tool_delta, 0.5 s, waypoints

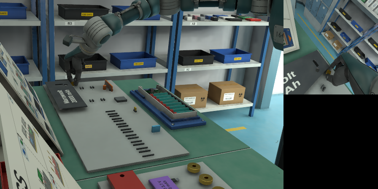R -214 395 1153, -2 100 -1, -71 -1 70, 4, tips 15 32 124, 16 59 126, 6 43 74, -10 40 66, -21 39 59. Base. Camera 419, 3 35 94, 100 -7 0

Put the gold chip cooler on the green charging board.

R495491465500500494497t501510497i501489497m501500494r500500494l501501495 B500500500
